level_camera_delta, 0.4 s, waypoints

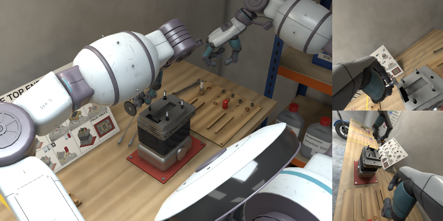R 177 737 1115, -1 100 1, -99 0 -15, 13, tips 24 34 133, 26 82 135, 9 54 93. L -73 682 869, -6 99 -8, 76 -1 -65, 11, tips 22 -45 152, 29 -75 154, 6 -77 154. Base. Camera 1786, -1 65 76, 100 1 0

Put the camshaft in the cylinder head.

R500500500500500500501t500499500i500501500m500500500 L558527543498500502489t504475490i500518493m501510496 B500500500
